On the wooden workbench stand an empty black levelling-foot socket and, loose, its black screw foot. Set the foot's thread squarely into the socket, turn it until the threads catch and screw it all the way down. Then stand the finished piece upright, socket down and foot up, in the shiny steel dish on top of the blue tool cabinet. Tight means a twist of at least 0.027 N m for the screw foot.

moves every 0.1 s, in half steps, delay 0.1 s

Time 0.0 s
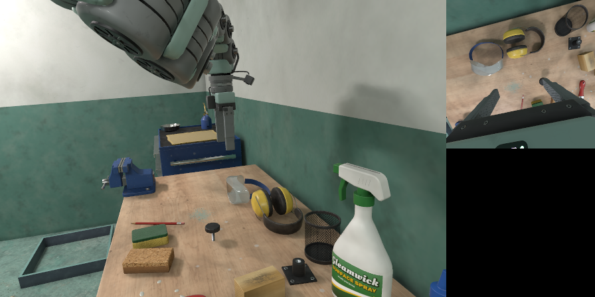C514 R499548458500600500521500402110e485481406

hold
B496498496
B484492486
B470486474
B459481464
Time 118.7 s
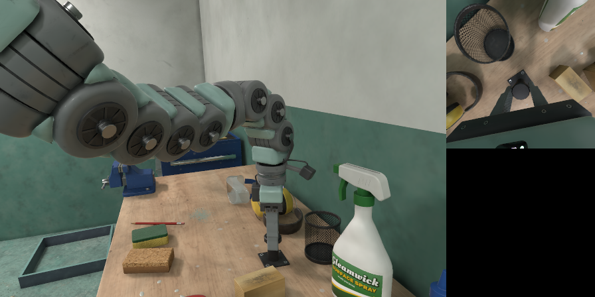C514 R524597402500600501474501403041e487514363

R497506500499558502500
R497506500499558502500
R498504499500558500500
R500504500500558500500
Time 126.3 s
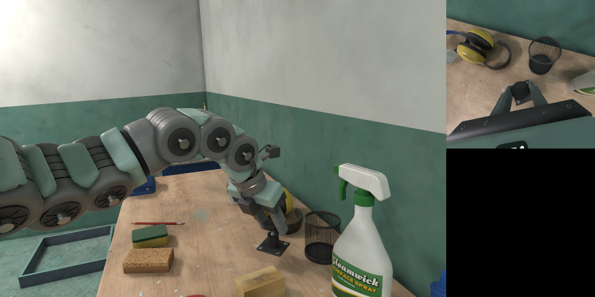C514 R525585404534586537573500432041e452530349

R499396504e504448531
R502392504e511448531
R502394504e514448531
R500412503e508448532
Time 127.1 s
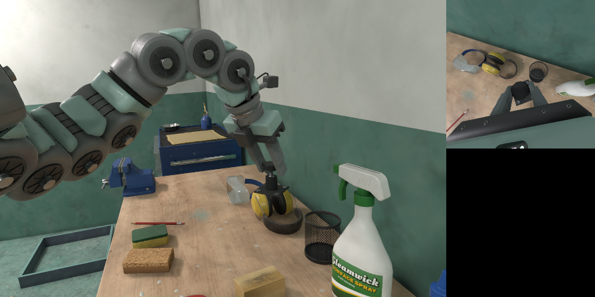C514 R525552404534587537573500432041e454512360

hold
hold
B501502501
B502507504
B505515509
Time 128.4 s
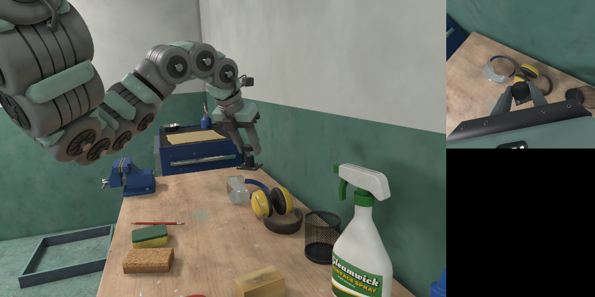C514 R516552456529587541582500443041e451511398

B519565538
B519566539
B520567540
B520567539
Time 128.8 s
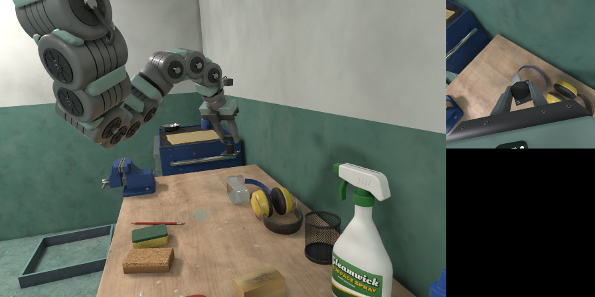C514 R502552497524587544588500453041e445511432

B519565538
B518562536
B518558534
B517553532
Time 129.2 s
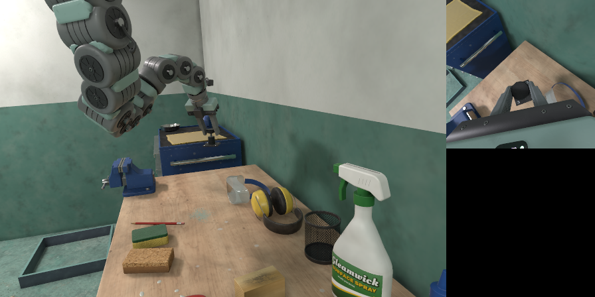C514 R482552540518587547594500465041e432511472

B515548529
B513542525
B511536521
B509528517
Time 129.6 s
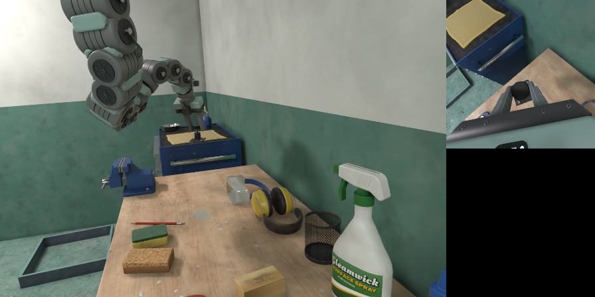C514 R468552563514587548596500472041e425511489

B507521513
B504513508
hold
B503502501
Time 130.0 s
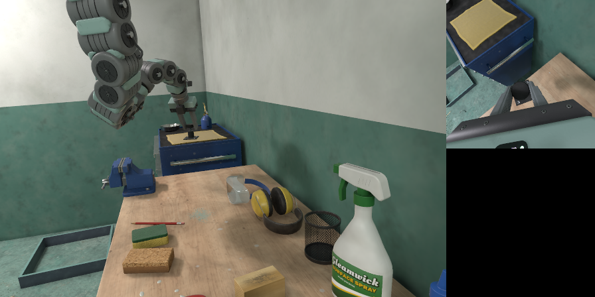C514 R461552573513587548597500475041e419511500

B508505504
B513511508
B518516511
B524520513
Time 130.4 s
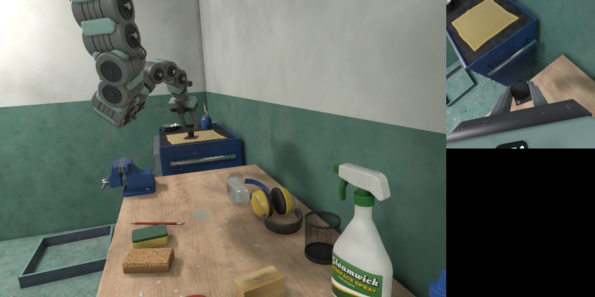C514 R461552578512587549597500477041e419511504

B529523516
B533527519
B537530521
B541534523
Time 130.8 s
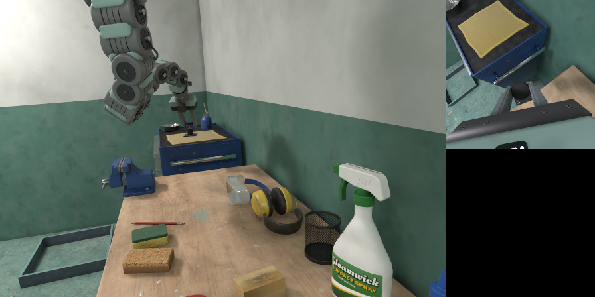C514 R458552597509587549598500482041e420511519

B544537525
B547539527
B549541529
B552543530
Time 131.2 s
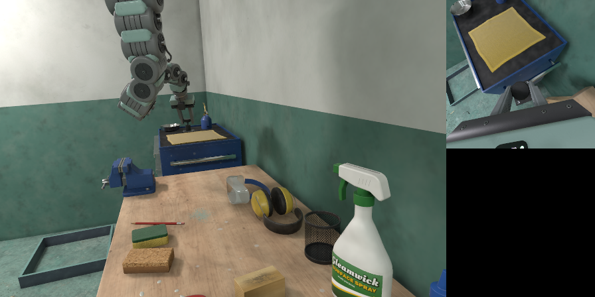C514 R452552624506587550599500490041e420511543

B553545531
B554546531
B555546532
B555546532
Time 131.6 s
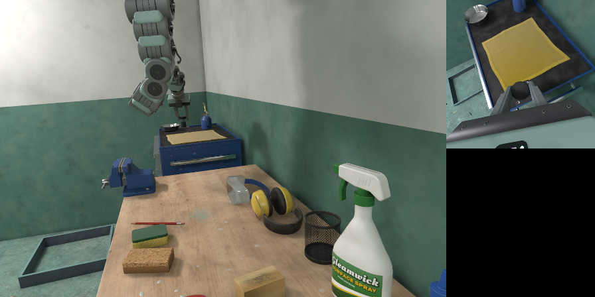C514 R441552657501587550600500499041e418511573

B555546531
B554545531
B552544530
B550542529
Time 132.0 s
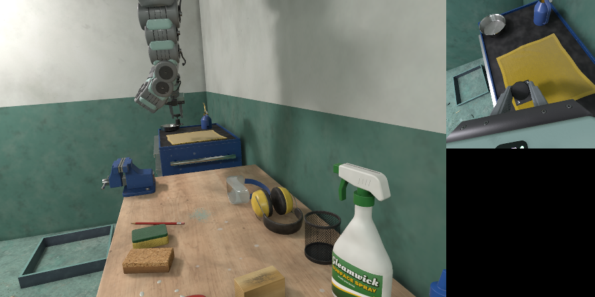C514 R427552689496587550600500509041e412511603

B548540528
B545537526
B542535524
B538532522
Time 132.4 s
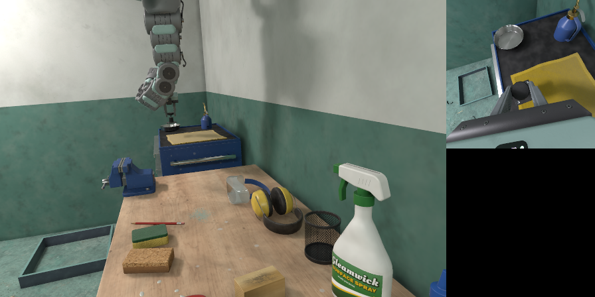C514 R413552715492587549599500517041e405511629

B534528520
B530524517
B525520514
B520516511
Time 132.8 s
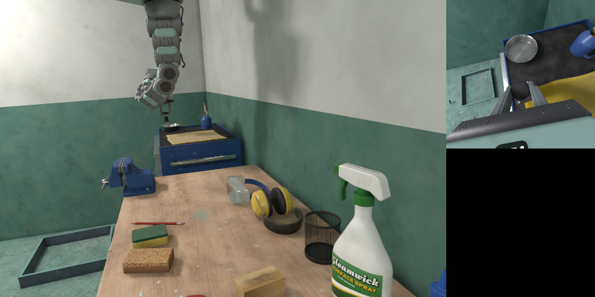C514 R402552733489587549597500523041e398511647

B515512508
B510508506
hold
hold
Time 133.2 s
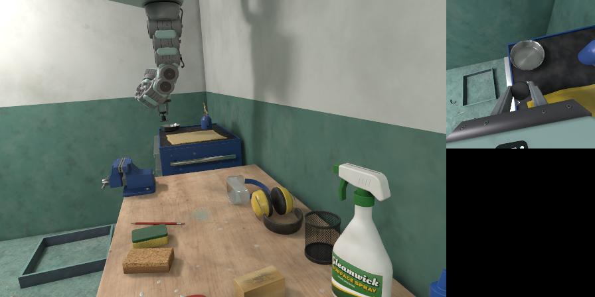C514 R397552740488587549597500525041e395511655

hold
hold
hold
R502502522
R503506551
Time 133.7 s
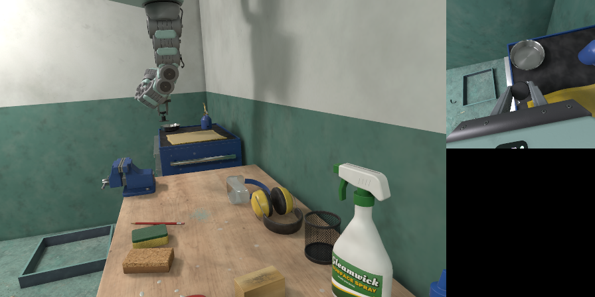C514 R397552739488587549597500525041e395511655

R505510581
R505512601
R506510613
R506512613
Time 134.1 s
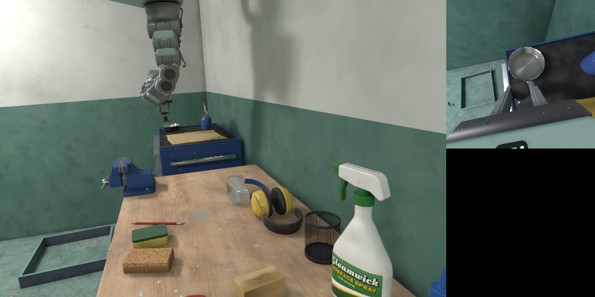C514 R398554754489587548597499525041e400509668

R504514611
R507524601
R506542569
R504554539e533518529
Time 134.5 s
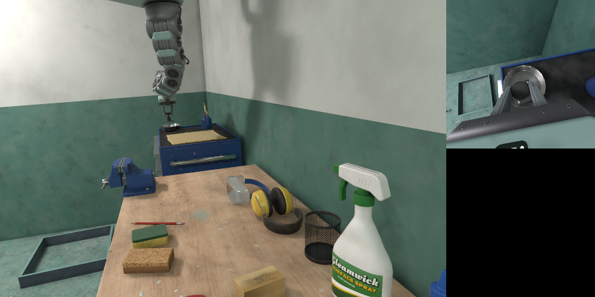C514 R399559777489587548597499525041e413504687

R499552514
R499538506
R498526500
R500514500
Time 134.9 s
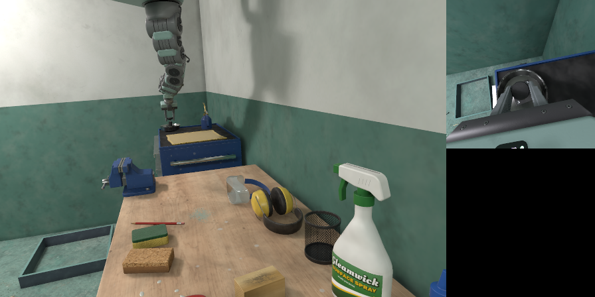C514 R400569782488587548597500525041e418507692

hold
hold
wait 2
R500500500
R500502500
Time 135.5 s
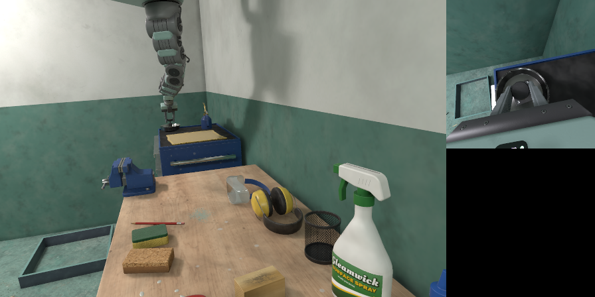C514 R399571782488587548597500525041e418508691

R498504498
R498504498
R498504498
R500506498
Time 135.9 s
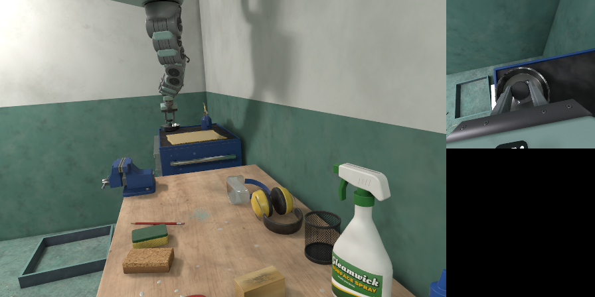C514 R399572781488587548597500525041e418509691

R500506498
R500506500
R500506502
R500506502
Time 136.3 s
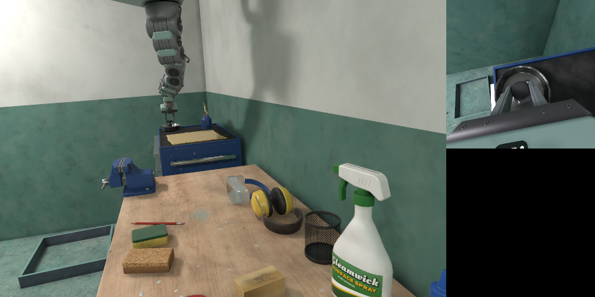C514 R399573781488587548597500525041e418509691

R500500500
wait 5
R500500500500500500525
hold
hold
hold
hold
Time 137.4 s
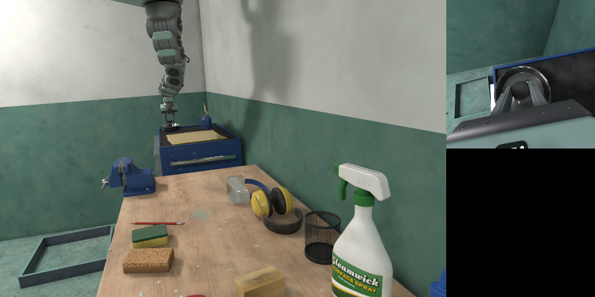C514 R399573781488587549597500525041e418510691

hold
hold
hold
hold
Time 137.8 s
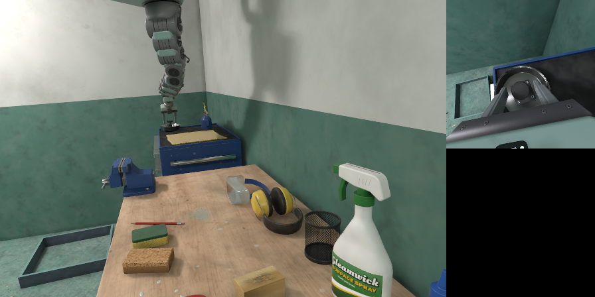C514 R399573781488587548597500525066e418510691

R503488494
R503470484
R507448470
R510430461500500500524
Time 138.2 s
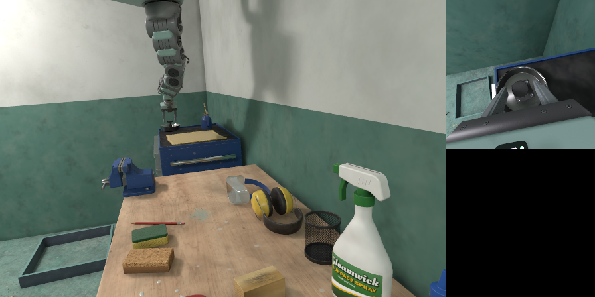C514 R400569779488586549597500525066e417509689

R508418457
R508412459498500500500
R507422465
R505440472
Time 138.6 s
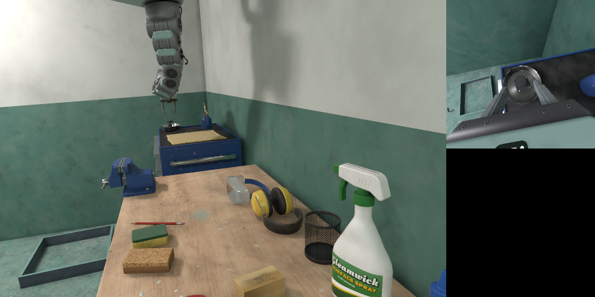C514 R402551771487586550597500525066e411506683

R504464482
hold
R500500498
hold
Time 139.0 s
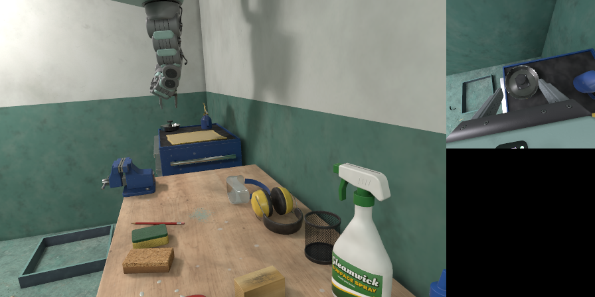C514 R403544768487586549597500525090e409503682

hold
hold
hold
hold
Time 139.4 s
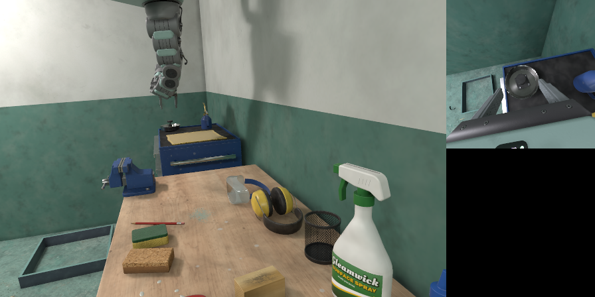C514 R403544768487587549597500525090e409503682

hold
hold
hold
hold
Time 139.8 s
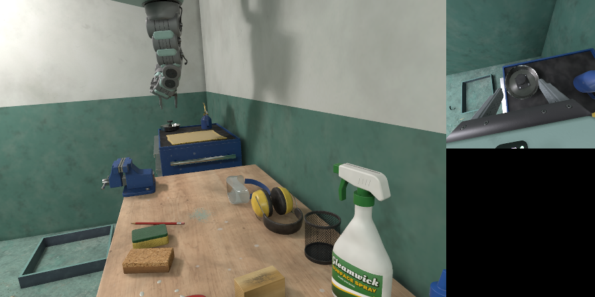C514 R403544768487587549597500525090e409503682

done
